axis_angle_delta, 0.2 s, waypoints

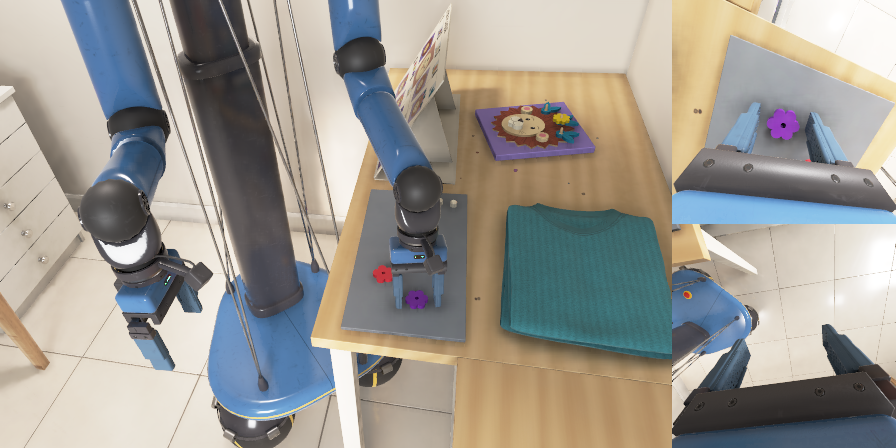R 430 -301 177, 9 4 -99, 76 -64 5, 94. L 469 100 25, 18 -11 -98, -51 -86 0, 59. Base. Camera 977 -297 794, -67 33 -67, 50 86 -8

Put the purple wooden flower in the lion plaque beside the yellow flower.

right position: 0.0 0.0 0.0
left position: 0.0 0.0 0.0; gripper: 2.0
base: 0.0 0.0 0.0
